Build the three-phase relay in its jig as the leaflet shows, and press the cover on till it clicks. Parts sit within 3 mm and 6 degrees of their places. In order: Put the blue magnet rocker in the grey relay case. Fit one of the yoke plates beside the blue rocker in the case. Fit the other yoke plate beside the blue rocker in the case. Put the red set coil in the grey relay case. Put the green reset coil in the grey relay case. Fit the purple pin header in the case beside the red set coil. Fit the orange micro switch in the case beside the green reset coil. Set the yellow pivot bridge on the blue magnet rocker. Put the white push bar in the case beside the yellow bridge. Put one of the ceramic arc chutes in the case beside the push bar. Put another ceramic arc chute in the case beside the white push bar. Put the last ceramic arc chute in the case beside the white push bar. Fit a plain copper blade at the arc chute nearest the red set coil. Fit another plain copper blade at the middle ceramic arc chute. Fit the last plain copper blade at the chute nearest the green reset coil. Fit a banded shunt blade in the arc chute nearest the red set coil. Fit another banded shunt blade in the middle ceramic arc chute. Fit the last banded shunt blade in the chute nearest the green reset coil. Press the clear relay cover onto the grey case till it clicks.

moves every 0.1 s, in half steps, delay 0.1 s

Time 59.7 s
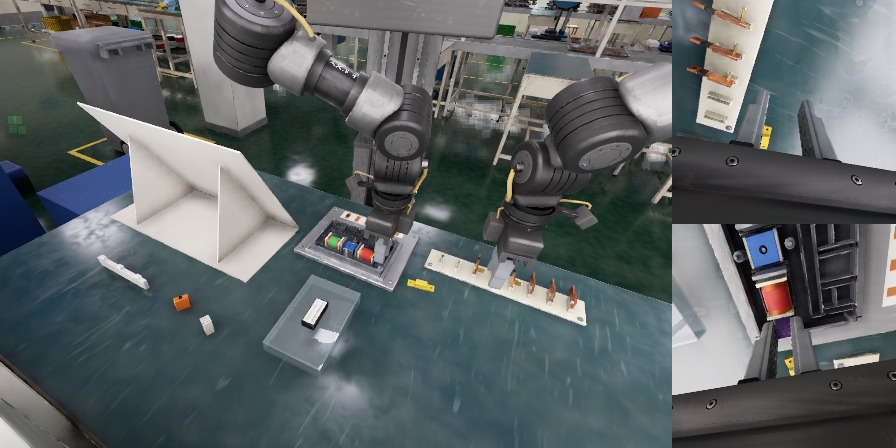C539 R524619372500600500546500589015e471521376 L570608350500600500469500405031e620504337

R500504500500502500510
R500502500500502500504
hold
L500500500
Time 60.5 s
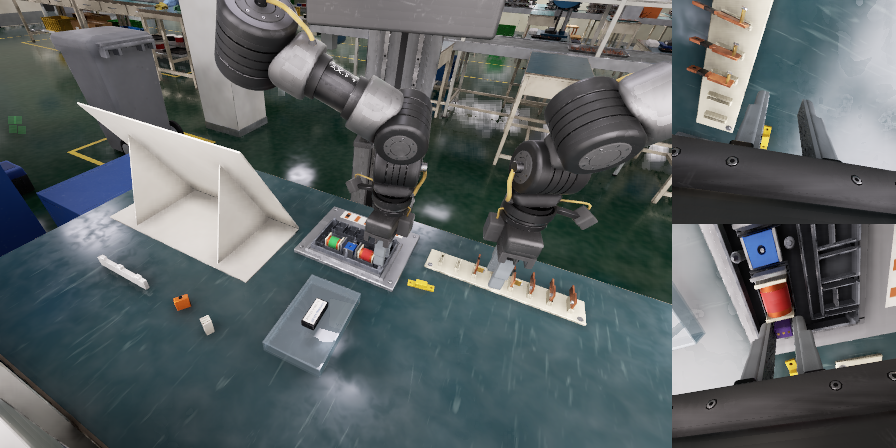C539 R525618372500600500547500588019e471521375 L570608350500600500469500405031e620504337

R477450484500510500500 L499500501
R449462461500514500500 L490500505
R422480443500514500500e432470491 L478502509
R404494432501514499500e425472495 L457504517
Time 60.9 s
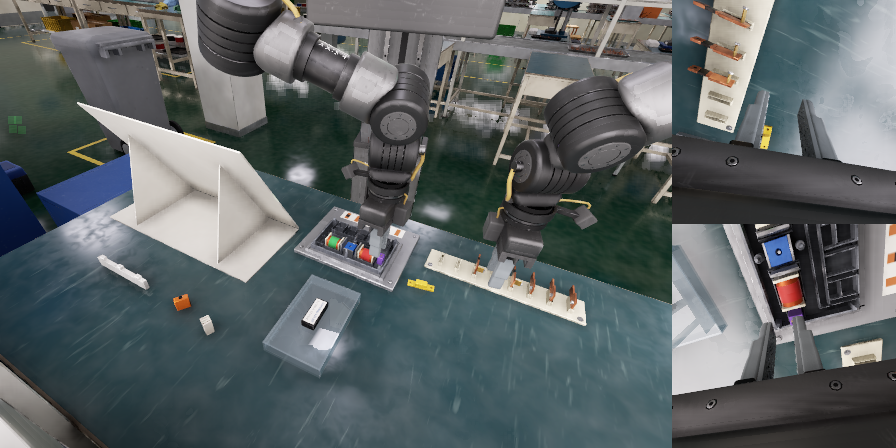C539 R520611368500600500552500586019e465516373 L570608350500600500469500405031e620504337

R400498428500514500500 L436506525
R402500430500514500500 L420508532
R403500428500516500500 L411514537
R404500429500516500500 L419522534
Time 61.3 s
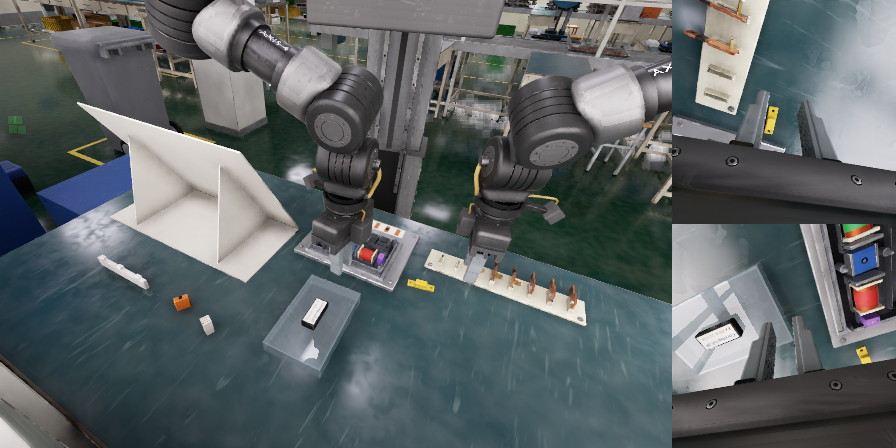C539 R501610354500600500560500580019e451512373 L559609355500600500469500405031e608508335

R404500432500514500500 L433530528e421530505
R403498434500514500500 L460530517
R400498437500514500500 L480524509
R396500444499516501500 L496514504
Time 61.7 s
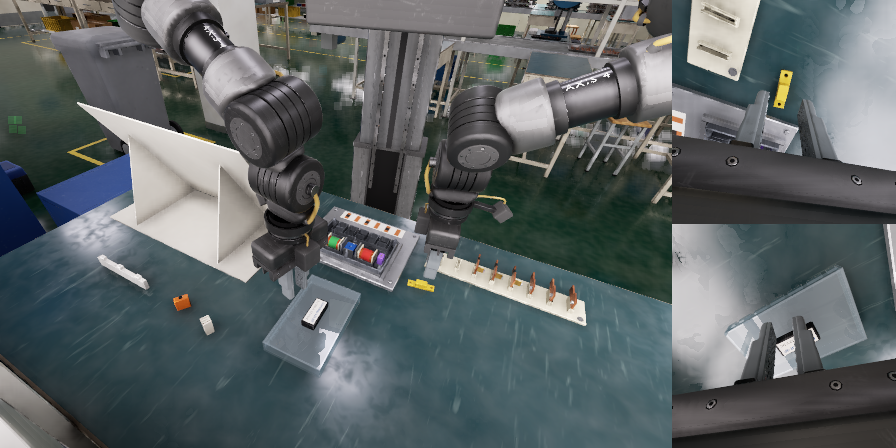C539 R479610339500600501569499573019e441509375 L545615360500600500469500405031e592515336

R391500455499516501503e465488508
R387500474499518501500e454490514
R387500495500520500500e440492523
R389500525500522500500e416494539
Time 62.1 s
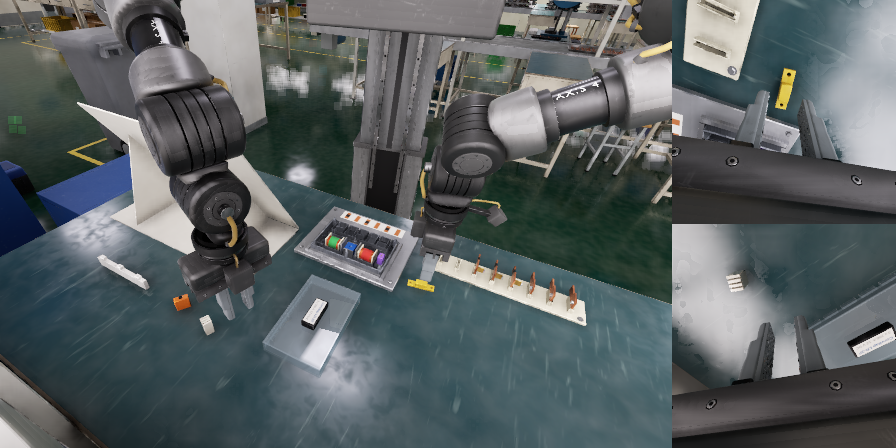C539 R457610331500600500577500564022e432507377 L545616361500600500469500405031e592515336

R395502550500520500500e404494550 L500500500
R410510564500518500500e406498557 L500500500
R426522562500516500500e427506549
R452528543500512500500
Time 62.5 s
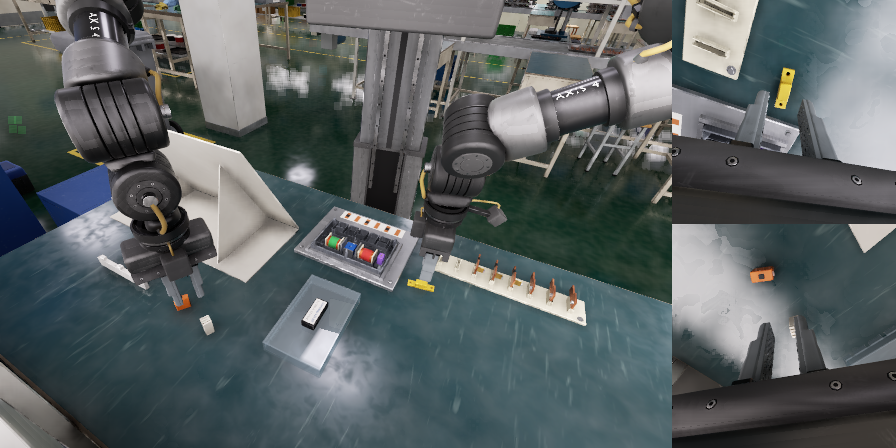C539 R439611339500600500584500554022e418507385 L545616361500600500469500405031e592515336

R475528521500510500500
R495518506
hold
hold
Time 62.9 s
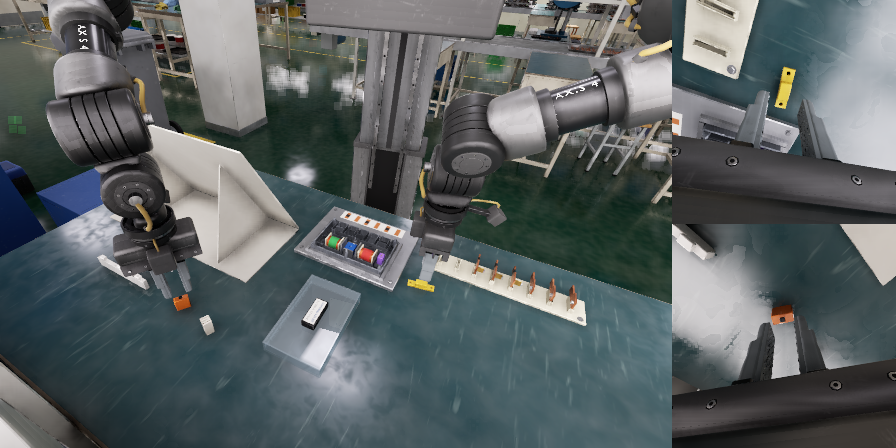C539 R432616345500600500588499548022e412509390 L544616361500600500469500405031e592515336

hold
hold
hold
R497510500500504500500
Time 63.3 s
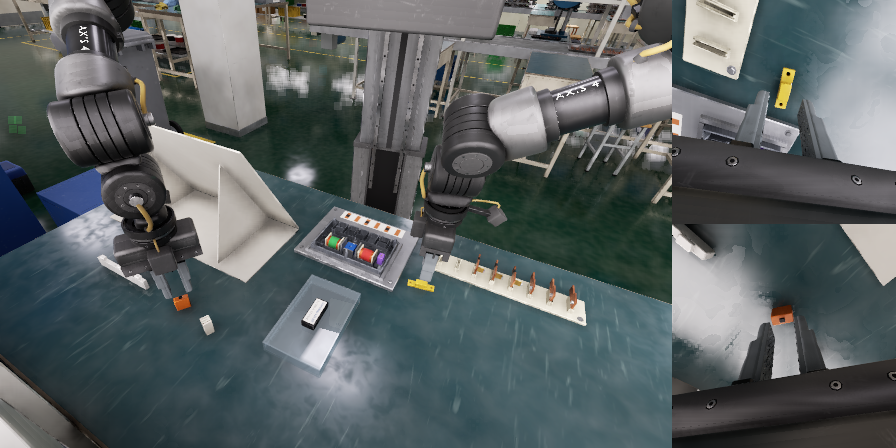C539 R432616345500600500588500548022e412509389 L545616361500600500469500405031e592515336

R497518500500508500500
R496524502500508500500
R499520501
R500512500
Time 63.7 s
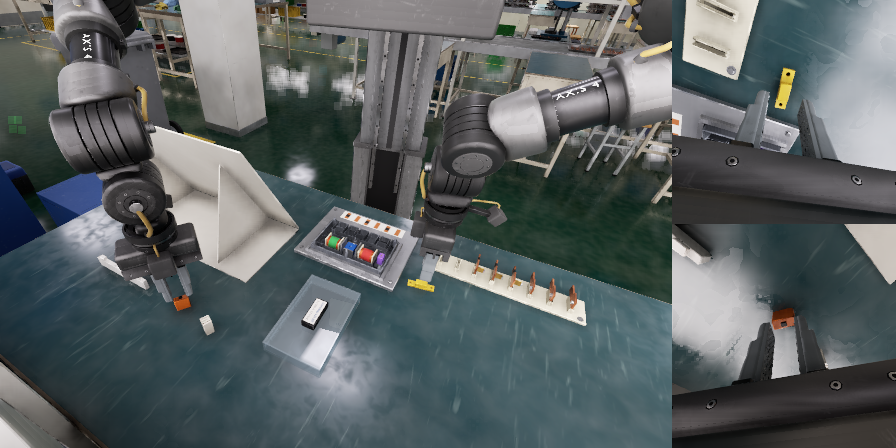C539 R432619345500600500589500545022e413512390 L545616361500600500469500405031e592515336

hold
hold
R500500500500500500478
hold
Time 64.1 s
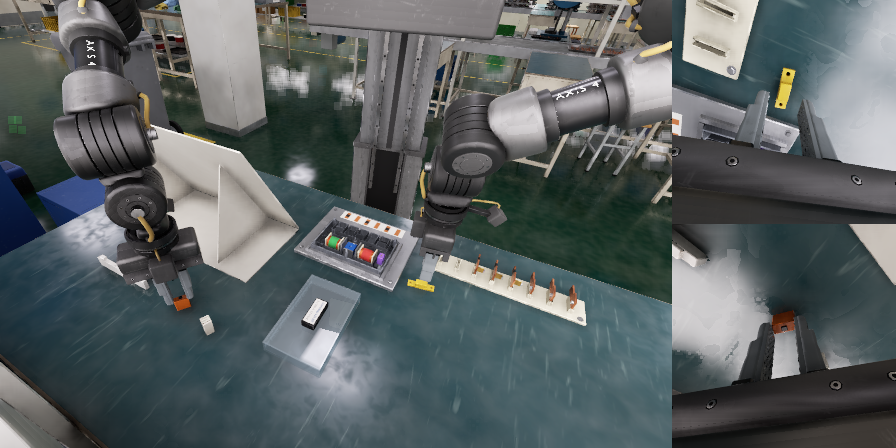C539 R432620345500600500590500544022e414513390 L545616361500600500469500405031e592515336

hold
hold
hold
hold
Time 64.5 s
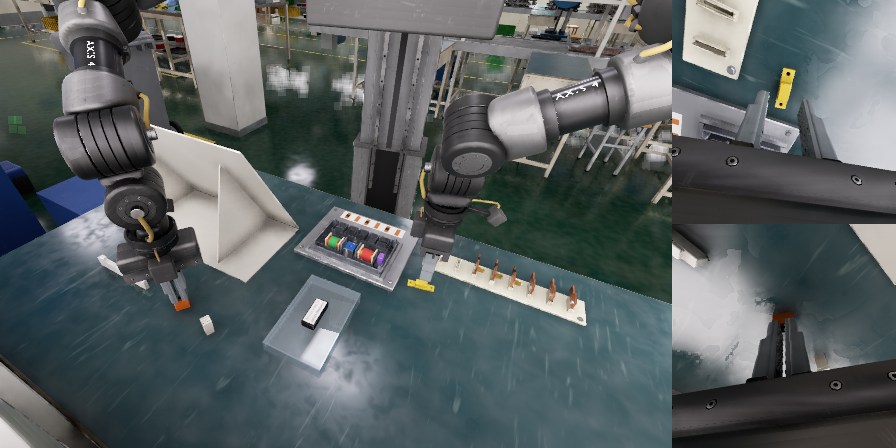C539 R432620345500600500590500544005e414513390 L545616361500600500469500405031e592515336

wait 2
R500490500
R500474500
R500450500499496501500
R506432500500492500500
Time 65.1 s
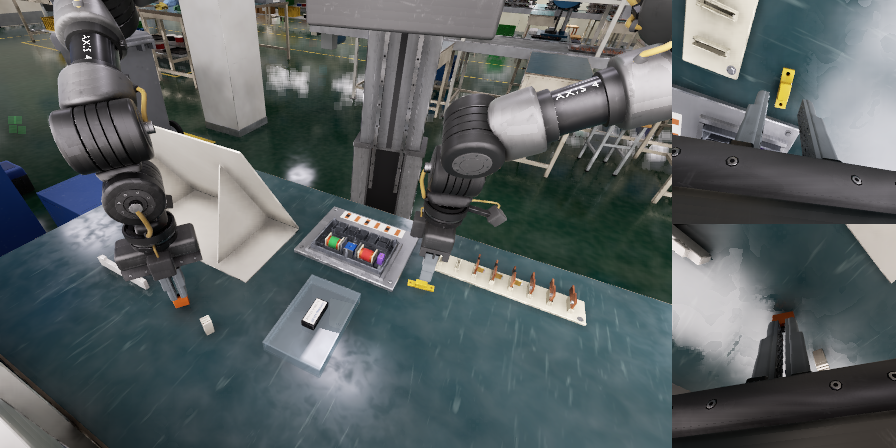C539 R432616345500600500589500545005e412510390 L545616361500600500469500405031e592515336

R532428492500480500500
R564438481501470501500
R595462472501468501500e556474452
R612484465501472501500e578490447
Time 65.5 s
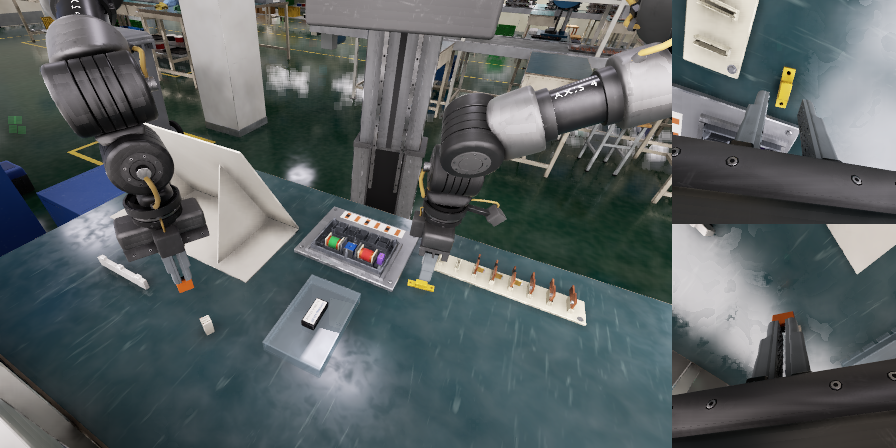C539 R443604342500600500580500560005e415502385 L544616361500600500469500405031e592515336

R618498468500474500500e585502451
R618500474500474500500e588506456
R618500488499474499500e582502462
R618500503500476500500e577504471
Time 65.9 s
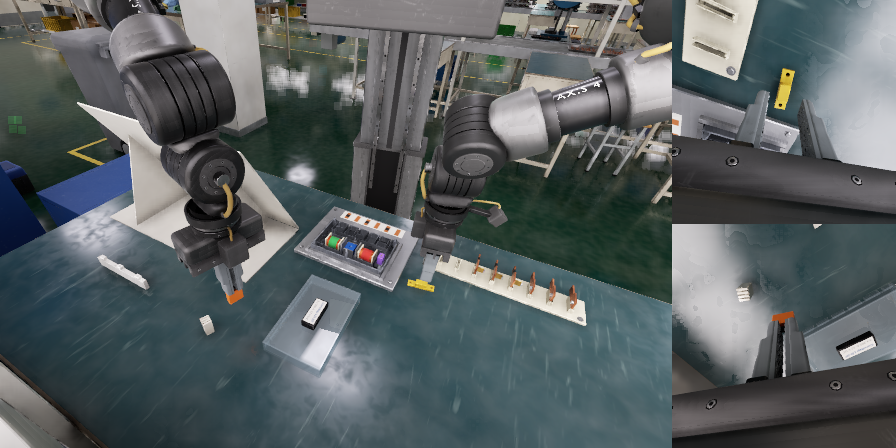C539 R463603337500600500570500571005e428503378 L545616361500600500469500405031e592515336

R613500526500498500500
R606498548501522499500
R590500574501538499500
R571500591500534500500
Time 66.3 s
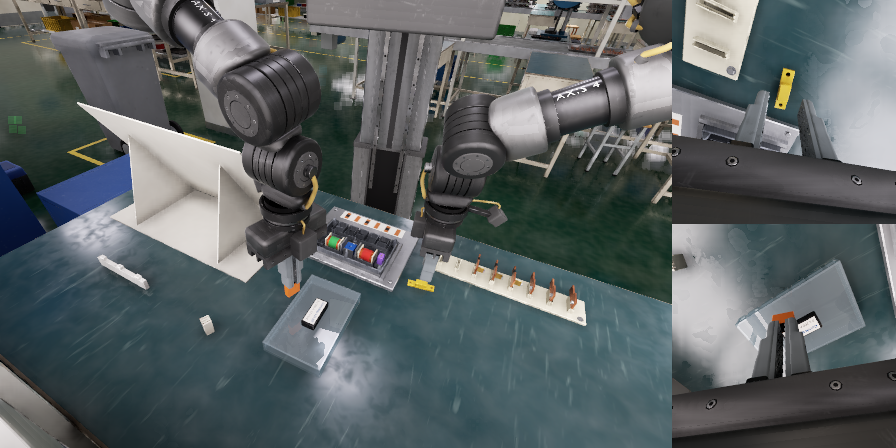C539 R487603345500600500575500567005e442507374 L545616361500600500469500405031e592515336

R549500606500506500500
R533500614500480500500e494502503
R515500618500466500500e494486497
R504502619501464499500e492492500
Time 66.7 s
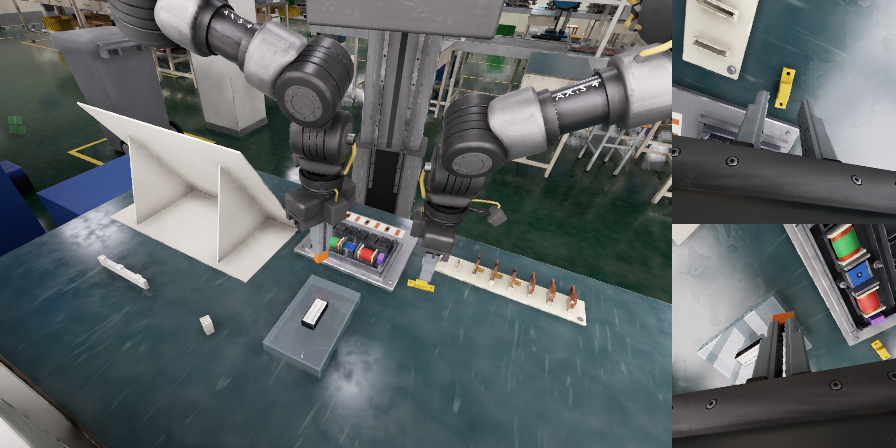C539 R495603364500600499573501569005e441510375 L544616361500600500469500405031e592515336

R497510615503464500500
R495516602503464500500
R495524569500470500500
R498526537500476500500
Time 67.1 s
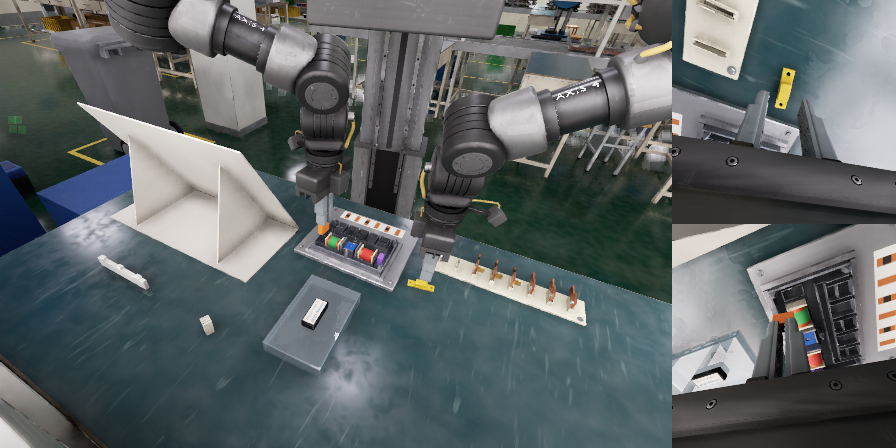C539 R494606385500600500554500584005e440511376 L545616361500600500469500405031e592515336

R500518511500486500500
hold
hold
hold
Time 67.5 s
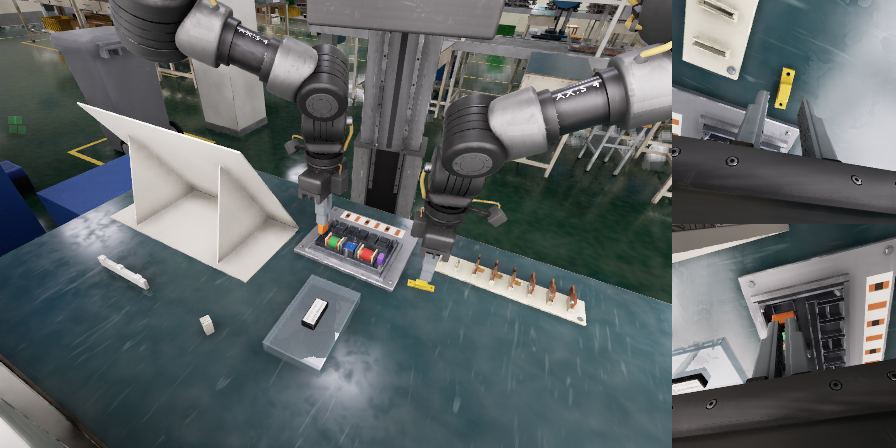C539 R494609388500600500547500589005e440514377 L545616361500600500469500405031e592515336

R499508501
R499520501
R499528501
R500528500
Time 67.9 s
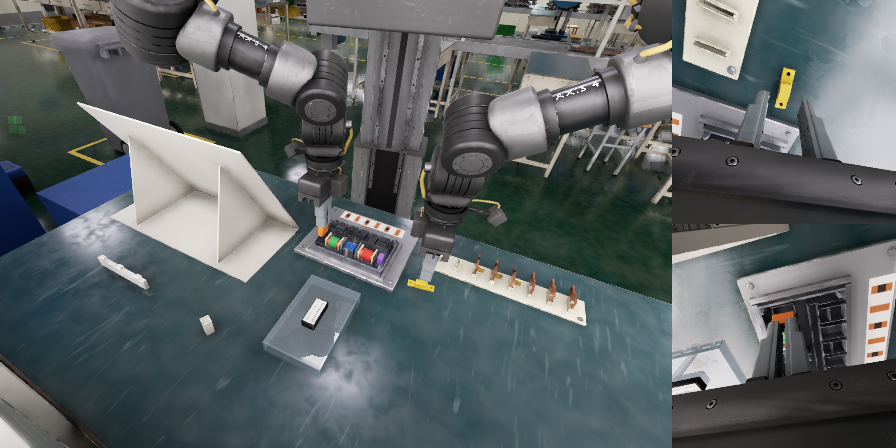C539 R494611388500600500547500588005e440516377 L545616361500600500469500405031e592515336

R500524500
R500518500
R499510501
hold
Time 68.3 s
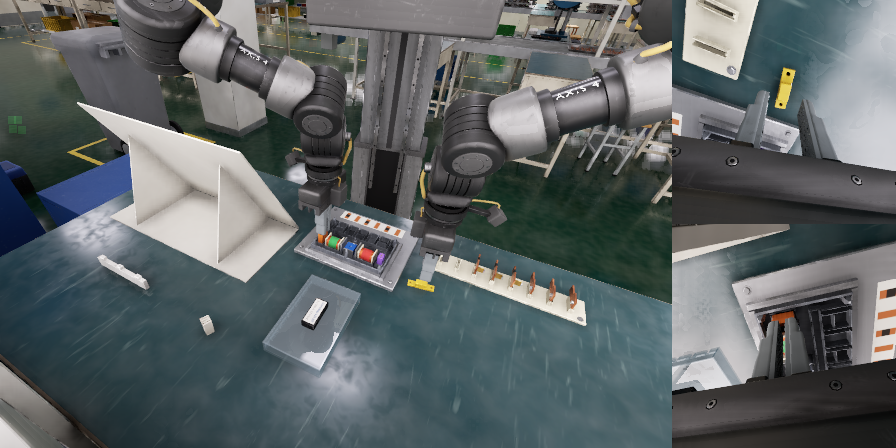C539 R494616388500600500547500588005e440519379 L545616361500600500469500405031e592515336

hold
R500500500
hold
R500504500
R500508500
R500510500
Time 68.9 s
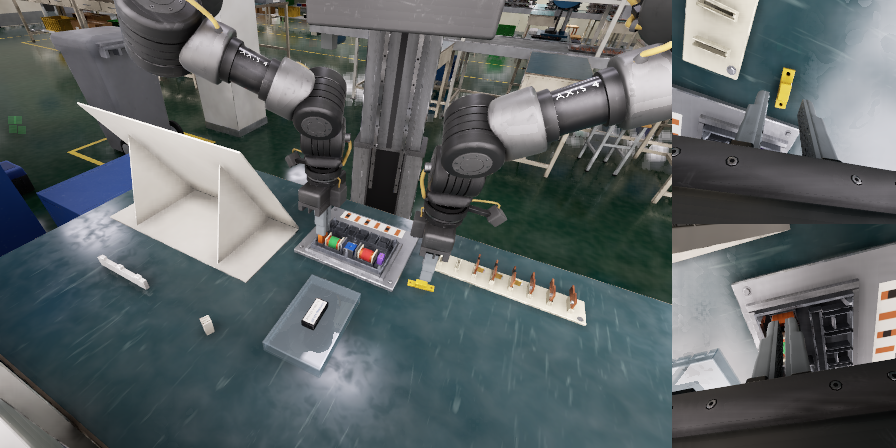C539 R494616388500600500547500588005e440520379 L545616361500600500469500405031e592515336

hold
R500502500500500500510
R500502500500500500508
hold
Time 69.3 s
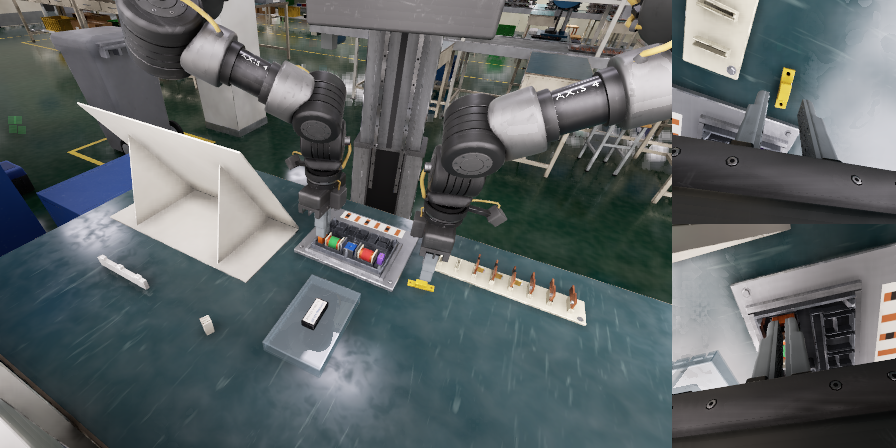C539 R494617388500600500547500588005e440520380 L545616361500600500469500405031e592515336

hold
R500494500 L500504500
R500484500 L497514500
R496464493 L497526500500498500500
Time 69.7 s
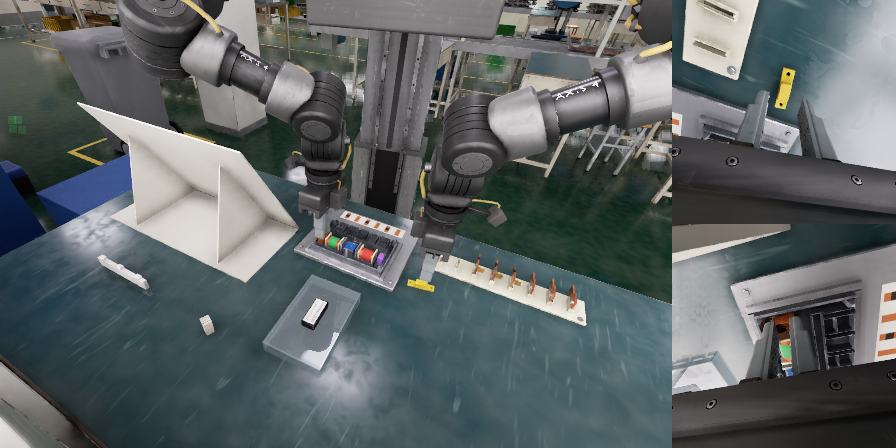C539 R494617388500600500547500588013e440520380 L545616361500600500469500405031e592516336

R490444482e490450482 L497538500
R479428464500500500503 L499538501
R469422446 L497530500
R460420432 L499518501500500500477
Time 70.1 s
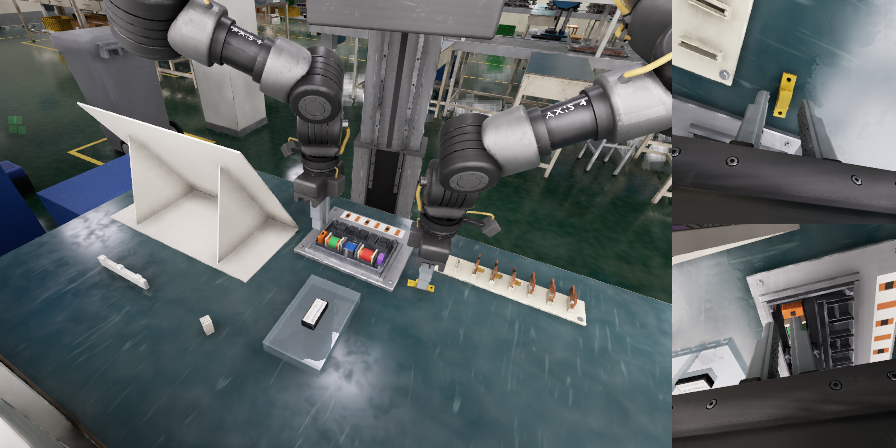C539 R492607385500600499547500588013e438512377 L544622361500600500470500405031e591520338

R457420426
R457420426
R457420426 L500500500
R452424425500500500503e468426505
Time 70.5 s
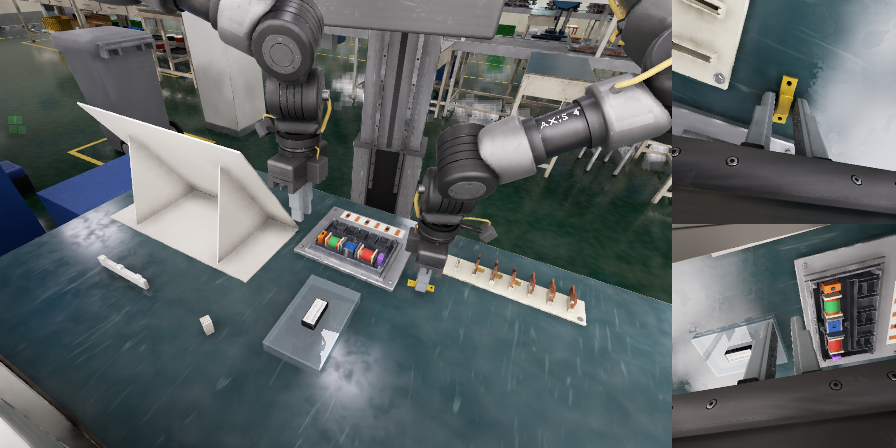C539 R483589369500600500547500588016e427493376 L544625361500600500470500405013e591522339

R444430428e466428510
R427448434e458446518
R409472448
R397502464500500500503
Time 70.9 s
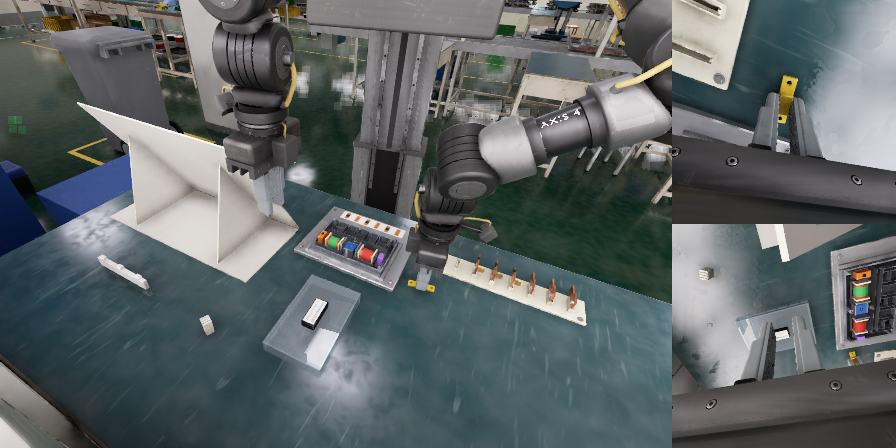C539 R473577356500600500546500589019e422483378 L544625361500600500470500405012e591522339

R393530485
R395550500
R398558509
R401562512e453528541
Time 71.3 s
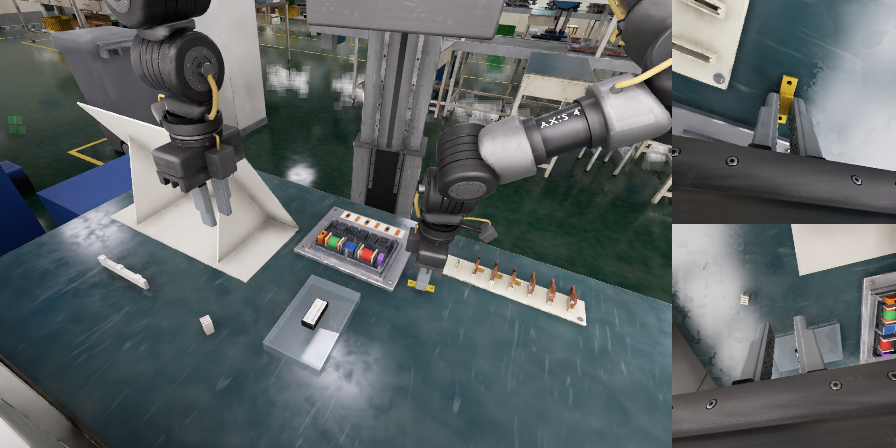C539 R452581352500600500546500589022e410485386 L544625361500600500470500405012e591522339

R404562512
R403562513499500501503
R401562514
R400560516500500500505
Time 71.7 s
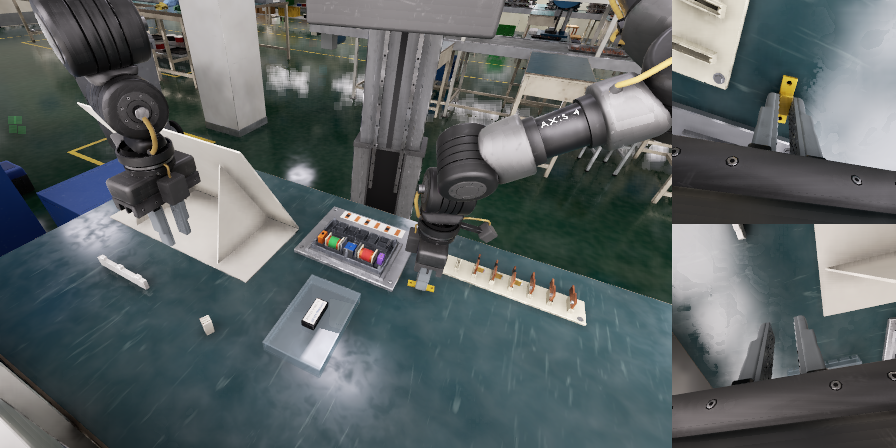C539 R430595355500600500546500589025e399492396 L544625361500600500470500405012e591521339

R399558517
R399552520
R396546523e477518533
R400538530499500501503
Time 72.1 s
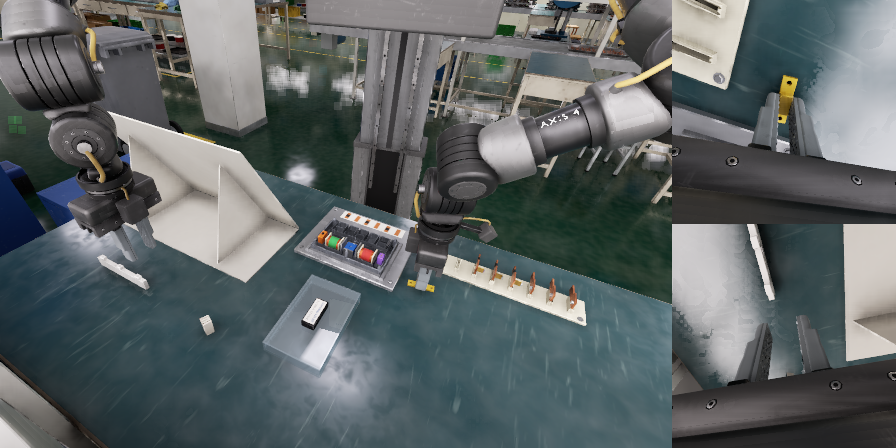C539 R412606358500600501546499589027e395497402 L544625361500600500470500405012e591521339

R411532537
R433530533
R464530518
R486524506
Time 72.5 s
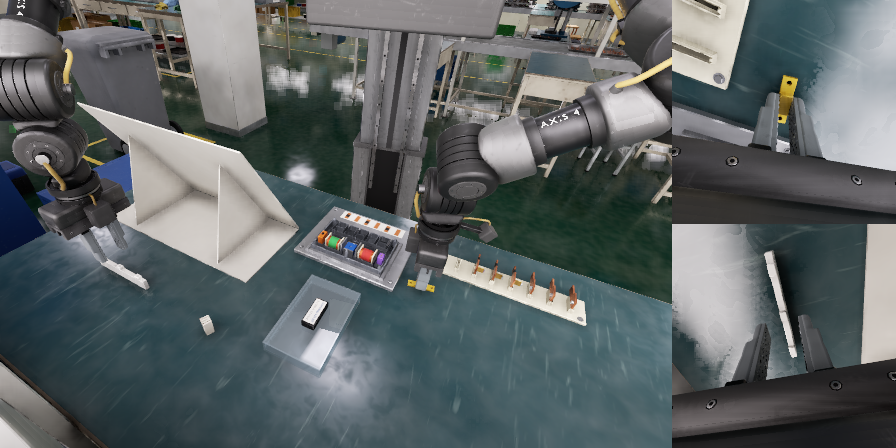C539 R395613364500600500546500589030e391500408 L544625361500600500470500405012e591521339

R497512500
hold
hold
hold
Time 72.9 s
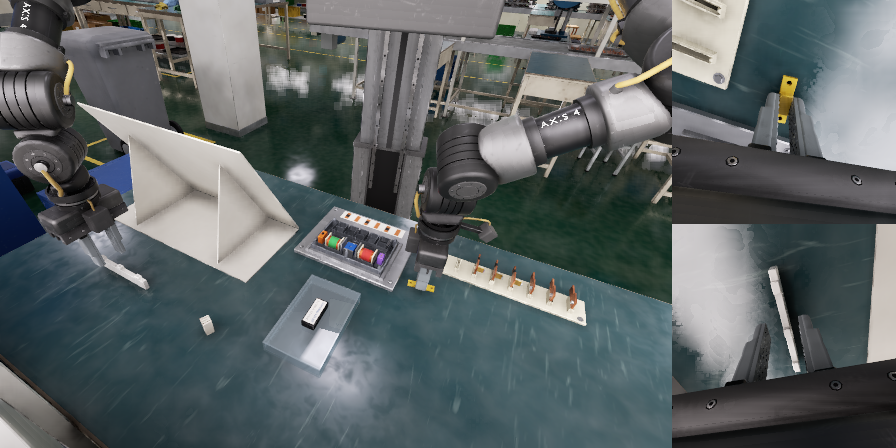C539 R393616365500600500546500589030e391502409 L544625361500600500470500405012e591521339

L500488500
L500474500
L500456500500508500500
L500442500500520500500
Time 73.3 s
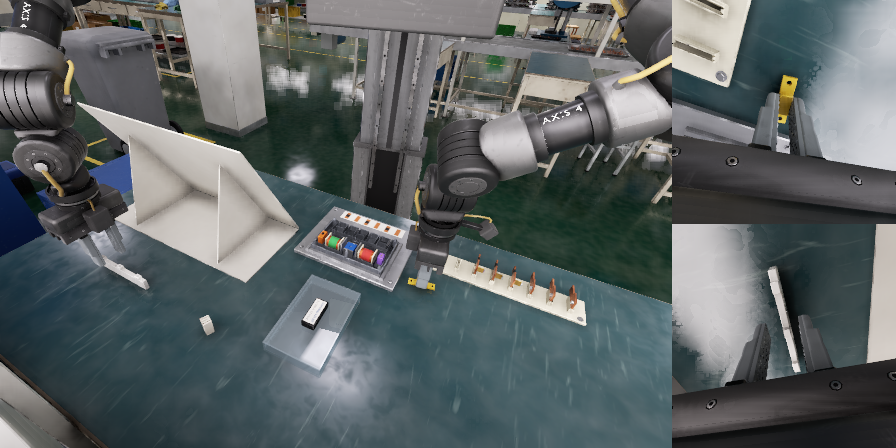C539 R393616365500600500546500589030e391502409 L544623361500600500470500405012e591520339

L494440503500542500500e482450481
L488446507499564499500
L469462518499576499500
L451474528501580499500
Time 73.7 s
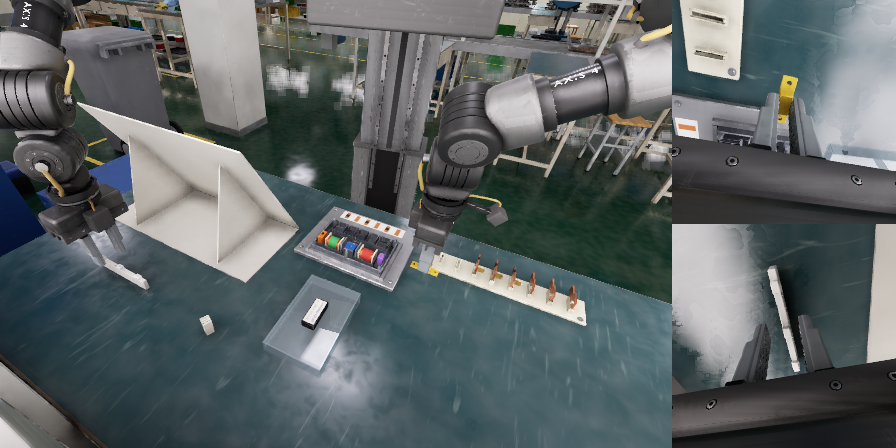C539 R393616365500600500546500589030e391503409 L543612361500600500446499416012e589511335

L430486539501578499500
L417492545500578500500
L412496547500578500500e390492523
L415500547500578500500e396492529
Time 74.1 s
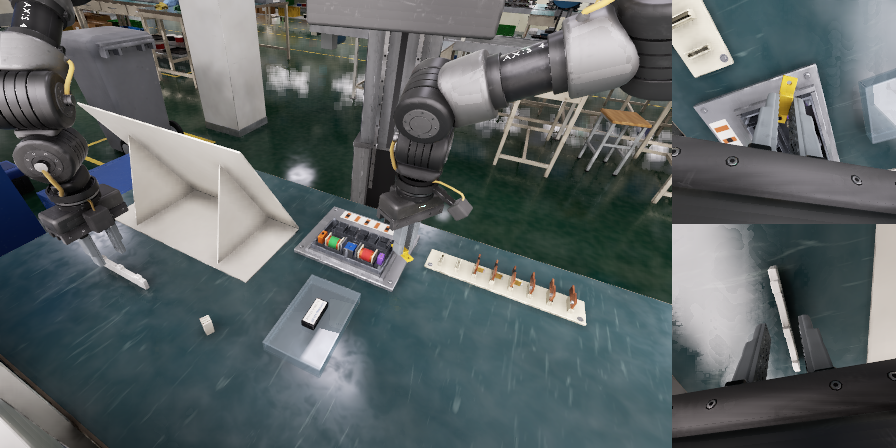C539 R393616365500600500546500589030e391502409 L530608368500600500410500457012e572509336

L419506545500578500500e402494534
L426512543500580500500
L444518533500574500500
L463522522501566501500e463516525
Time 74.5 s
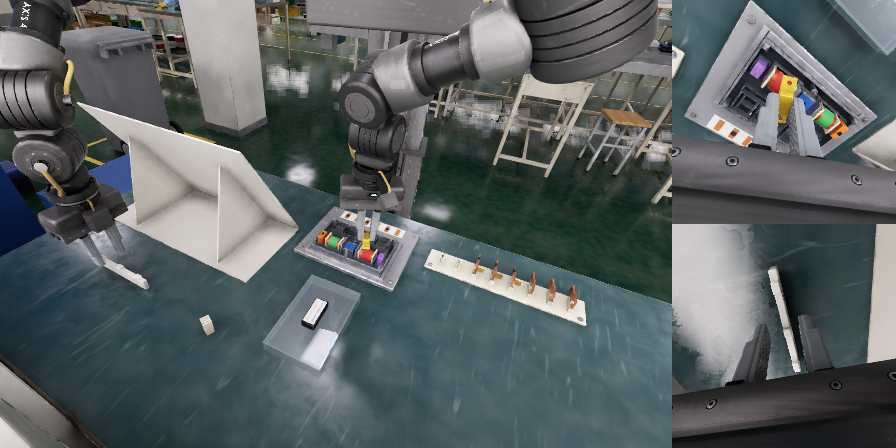C539 R393616365500600500546500589030e391502409 L514609377501600500400501509012e553508343

L480520509501550501500e491522513
L492514503501532501500e502520507
L500508500499516501500
hold
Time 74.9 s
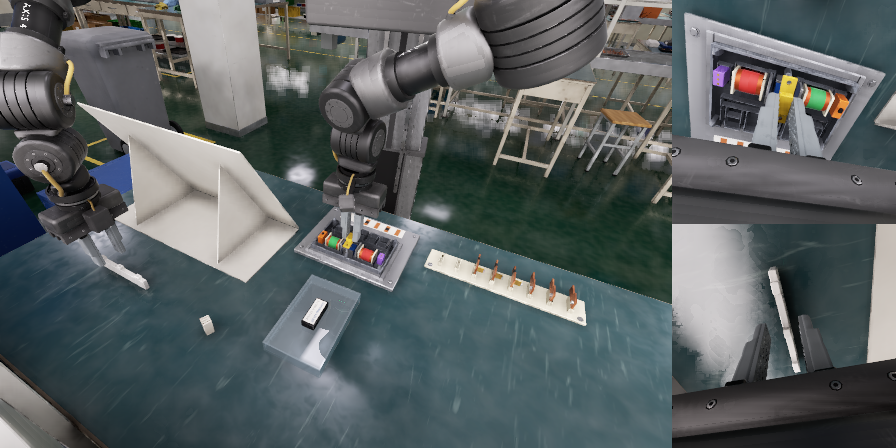C539 R393616365500600500546500589030e391502409 L509613380500600500410500544012e548511346

L501500501
hold
hold
L500504500
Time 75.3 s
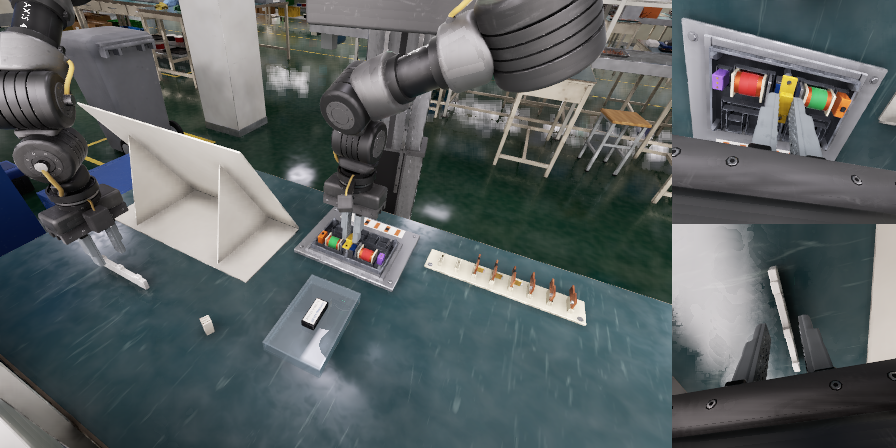C539 R393616365500600500546500589030e391502409 L509613380500600500411500546012e548511347

L500510500
L501512501
L501510501
L500506500
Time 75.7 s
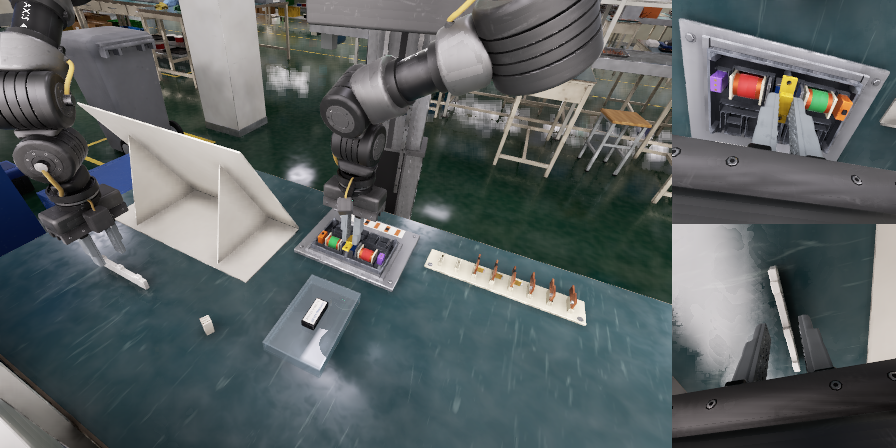C539 R393616365500600500546500589030e391502409 L509615380500600500411500546012e548513347

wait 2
L500500500
hold
L500502500
L500506500
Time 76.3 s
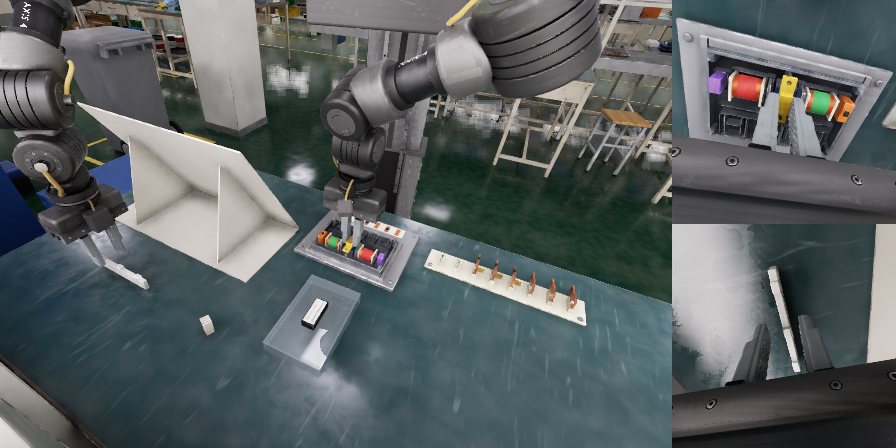C539 R393616365500600500546500589030e391502409 L509615380500600500411500546012e548513347

L500508500
hold
L500502500500500500510
L500502500500500500508
hold
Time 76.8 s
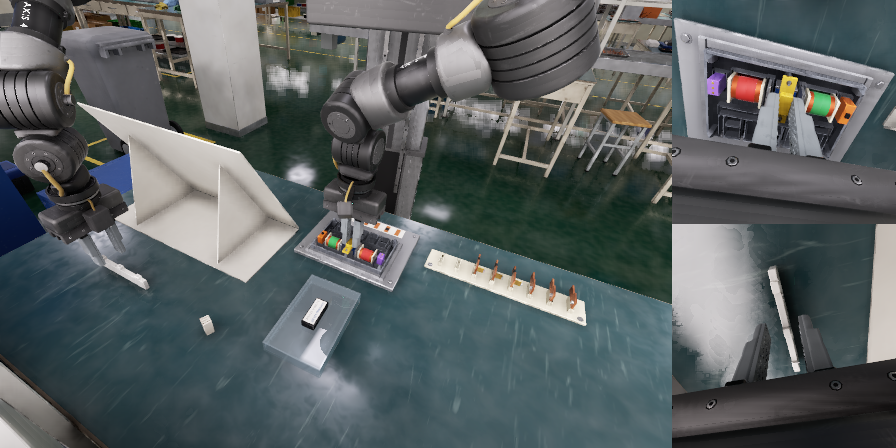C539 R393616365500600500546500589030e391502409 L509616380500600500411500546012e548514347

hold
hold
hold
R499504501 L501496501
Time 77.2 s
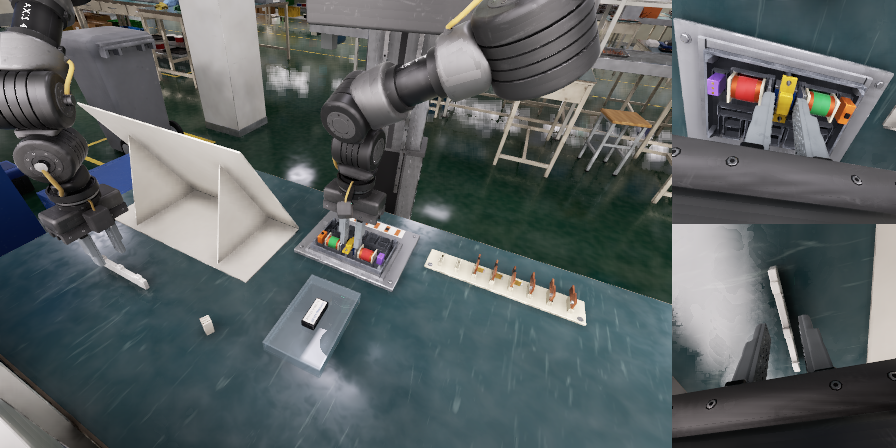C539 R393616365500600500546500589030e391502409 L509616380500600500411500546020e548514347

R497512503 L501482501
R494522503500502500500 L517472497
R496530502 L548466490
R499530501 L583476485
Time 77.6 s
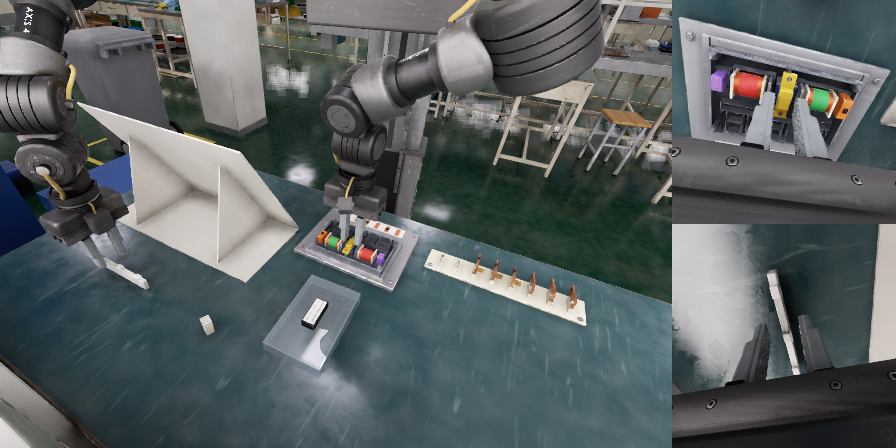C539 R392618365500600500547500588030e392504409 L510613380500600500411500546020e549512346

R501524501 L607486480
R501514499500500500470 L618496479
L621498479e604492466
R500502500 L618500479e618502474
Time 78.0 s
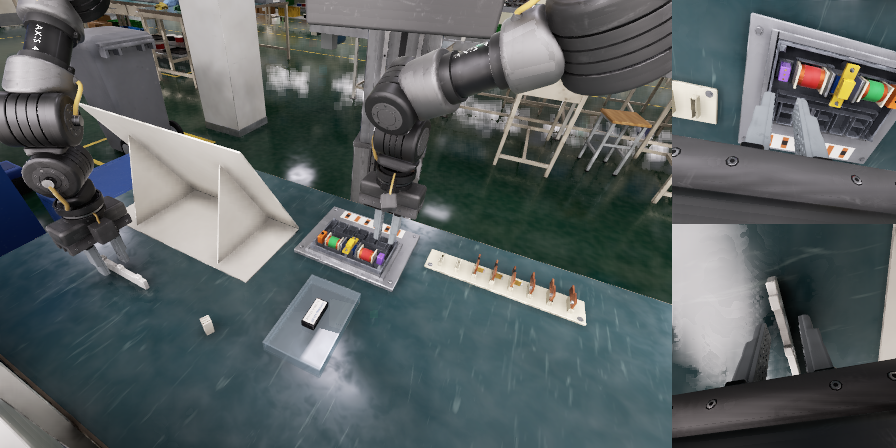C539 R392623365500600500547500588030e394508408 L529610377500600499411500546020e565509338

L617500478501500499500e635510482
L618500479
L621500479e649506502
L621500479e662504515
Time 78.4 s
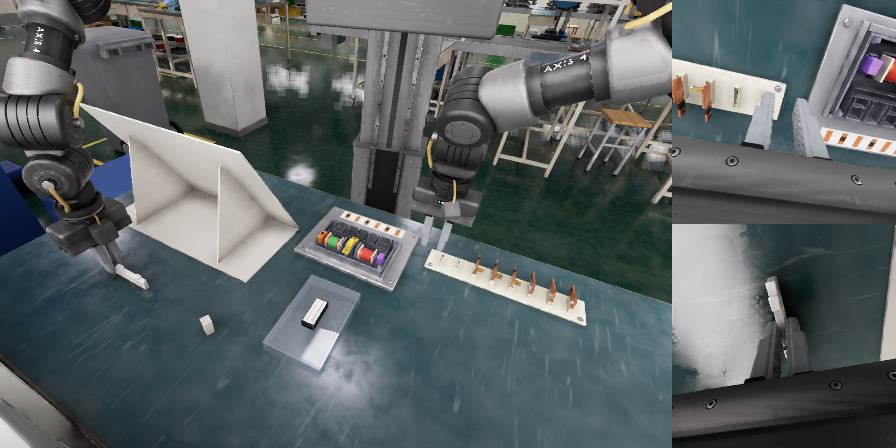C539 R392624365500600500547500588007e394508408 L555610372500600500411500546020e598510335

L621502479e659496526
L617500478
L617502481e654482549
L613504479e648488565
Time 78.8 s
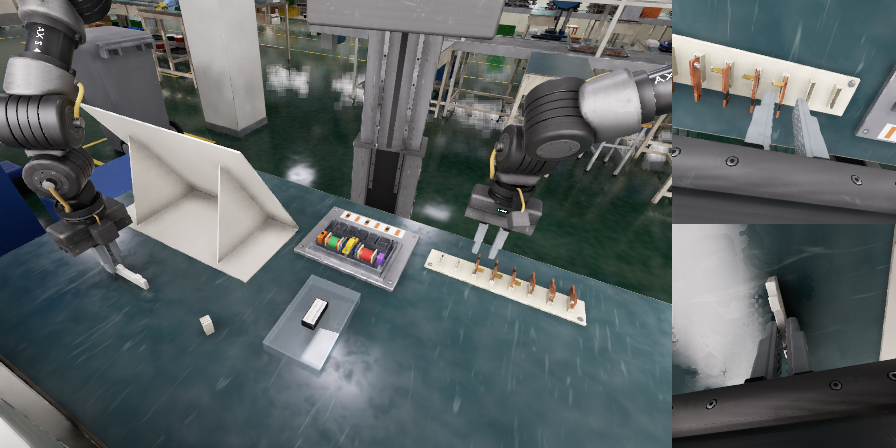C539 R392623365500600500547500588007e394508408 L576610368500600500411500546020e621509339

L608512481
L586520485
L551524490
L521520495
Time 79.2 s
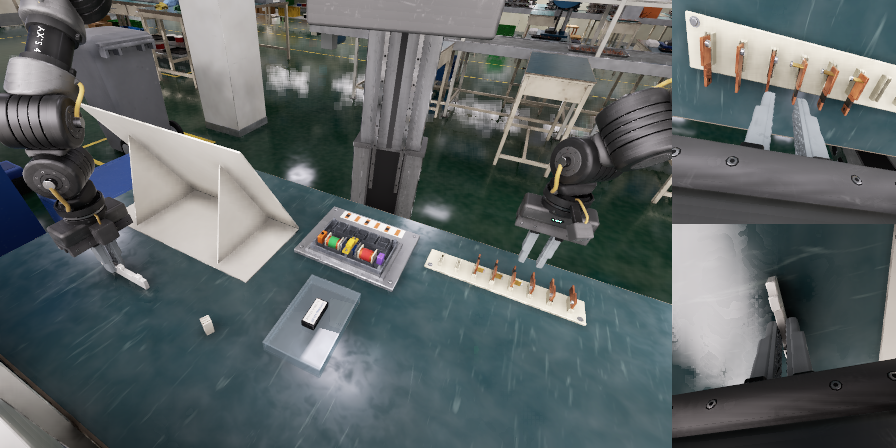C539 R392623365500600500547500588007e394508408 L598613364500600500411500546020e648507352

L506512497
hold
hold
hold
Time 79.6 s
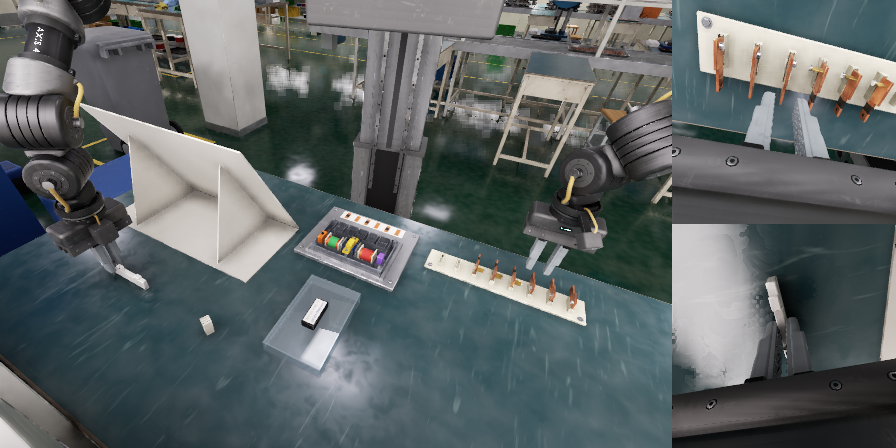C539 R392624365500600500547500588007e394508408 L599615363500600500411500546020e649507353

hold
hold
R500490500
R500476500
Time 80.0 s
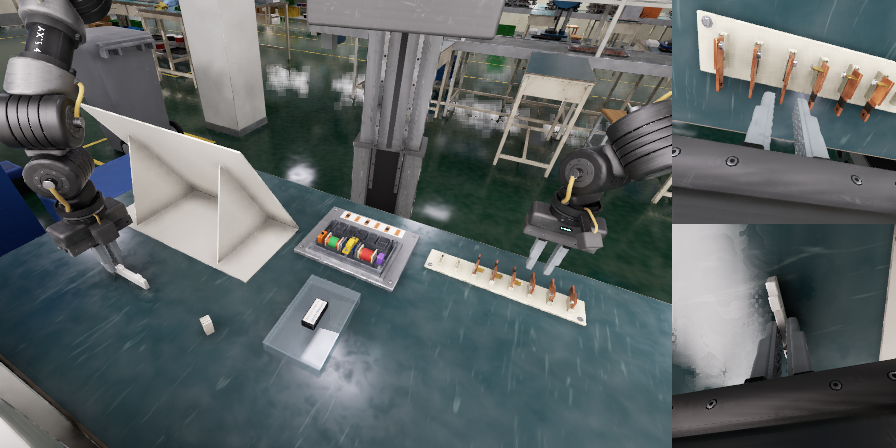C539 R392623365500600500547500588007e394508408 L600615363500600500411500546020e649507353

R500452500e482460508
R504436501e478448509
R524424495
R549424489
